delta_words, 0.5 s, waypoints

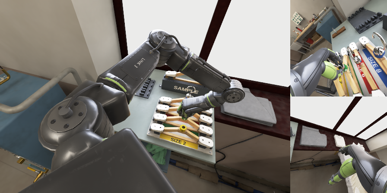R 516 239 154, 0 100 0, 81 0 59, 96, tips 15 -12 123, 21 106 124, 4 106 125, -13 107 122, -28 104 102. L 194 510 348, -3 100 1, 98 3 -18, 15, tips 15 -30 124, 25 -62 126, 6 -59 125, -10 -43 56, -22 -42 51. Base. Head 54 48. Camera 638, 0 74 67, 100 0 0

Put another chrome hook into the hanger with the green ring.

R away 1 L tipaway 1 open 8t500505500i500495500m500495500r500500500l500500500 B500500500
